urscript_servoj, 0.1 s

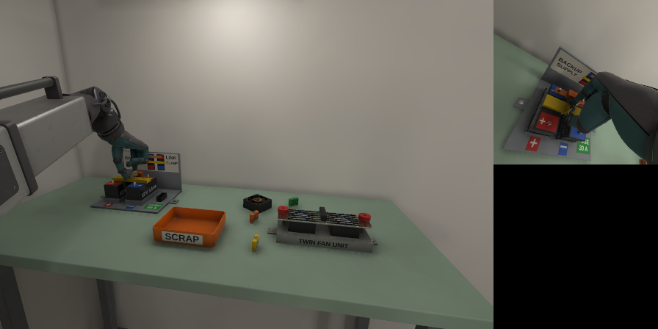R joints -25 99 191 -19 -68 33, 761 288 923, 0 0 -100, 100 -9 0, 6, tips 14 29 122, 16 65 123, 6 36 87, -9 31 79, -18 33 70. Torso joints 515. Base. Camera 171 -242 1157, 92 27 -27, 29 -96 2
servoj([-0.4377, 1.7345, 0.191, -0.3320, -1.1783, 0.5742])
rq_move(238)
set_thumb([0.014, 0.029, 0.122])
set_index([0.016, 0.065, 0.123])
set_middle([0.006, 0.036, 0.087])
set_ring([-0.009, 0.031, 0.079])
set_little([-0.018, 0.033, 0.070])
set_torso([0.515])
set_base([0.000, 0.000, 0.0000])

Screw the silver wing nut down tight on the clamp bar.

servoj([-0.4674, 1.7315, 0.202, -0.4521, -1.2665, 0.8012])
rq_move(245)
set_thumb([0.016, 0.031, 0.121])
set_index([0.015, 0.063, 0.123])
set_ring([-0.009, 0.031, 0.078])
set_little([-0.018, 0.032, 0.071])
set_base([0.000, 0.000, 0.0001])
